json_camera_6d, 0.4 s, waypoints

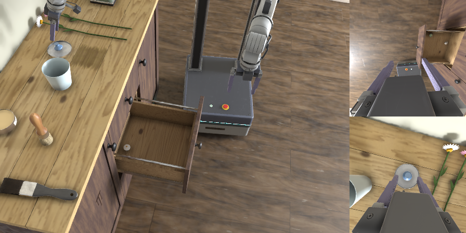R -511 -354 1418, -33 54 78, 4 -81 58, 53. L 255 -102 1284, -3 58 82, -100 -8 2, 80. Camera 1664, 3 -58 -82
{"right": {"position": [-0.511, -0.354, 1.418], "rotation": [-0.944, -0.223, -0.243, 0.043, -0.814, 0.580], "gripper": 0.053}, "left": {"position": [0.255, -0.102, 1.284], "rotation": [-0.078, 0.813, -0.577, -0.996, -0.082, 0.018], "gripper": 0.080}}

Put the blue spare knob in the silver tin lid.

{"done": true}
